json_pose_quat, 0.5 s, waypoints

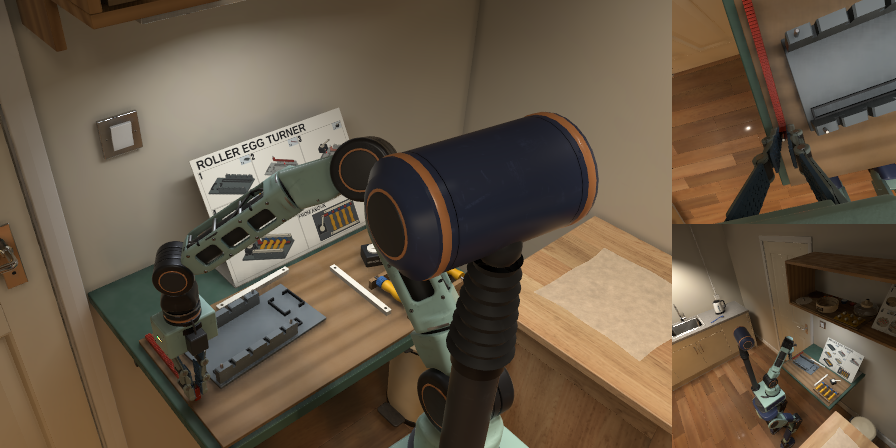R 435 259 47, 0 0 -100, 4 -100 0, 12. Camera -390 561 1030, 64 -49 -59, -60 -80 1
{"arm": {"position": [0.435, 0.259, 0.047], "rotation": [0.000, 1.000, 0.021, -0.001], "gripper": 0.012}}

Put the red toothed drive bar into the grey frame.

{"arm": {"position": [0.435, 0.256, 0.084], "rotation": [0.000, 1.000, 0.030, 0.003], "gripper": 0.000}}
